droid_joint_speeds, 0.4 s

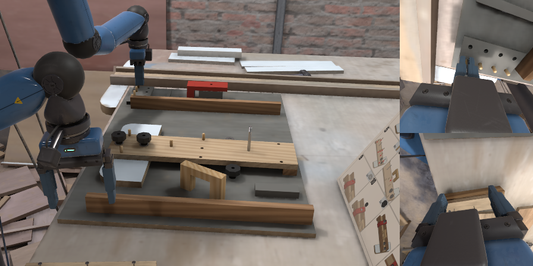R joints -13 -17 133 0 -113 -95, 320 -160 948, 6 1 -100, 95 31 6, 90. L joints 83 13 83 0 -96 -69, 136 651 850, 0 0 -100, 23 -97 0, 7. Torso joints 758. Base. Camera 654 -749 1411, -19 87 -46, 98 22 2

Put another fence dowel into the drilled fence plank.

[0.00, 0.00, 0.00, 0.00, 0.00, 0.00, 0.04, -0.26, -0.23, 0.64, 0.00, -0.41, 0.25, 1.00, 0.000, 0.000, 0.000, 0.000]
